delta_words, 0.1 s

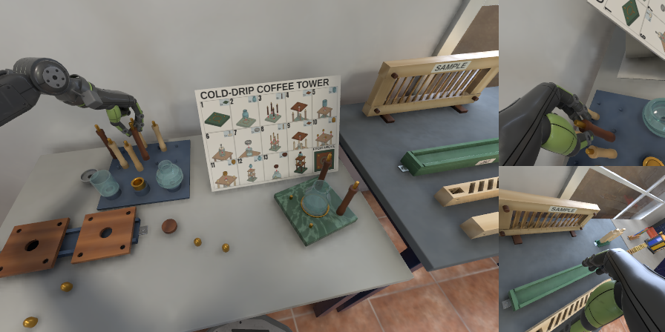R 532 215 409, 0 100 -1, 66 0 75, 96, tips 15 -12 123, 21 106 124, 4 106 125, -13 107 122, -28 104 102. L -323 409 494, 0 100 0, -52 0 -85, 12, tips 15 -32 124, 24 -60 125, 5 -59 125, -9 -40 59, -21 -39 54. Base. Camera 1307, 0 75 66, 100 0 0

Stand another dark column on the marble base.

R right 0 L right 17 up 49 near 8 cw 2 close 12t502484494i499508497m501508496r499499498l500499499 B500500500
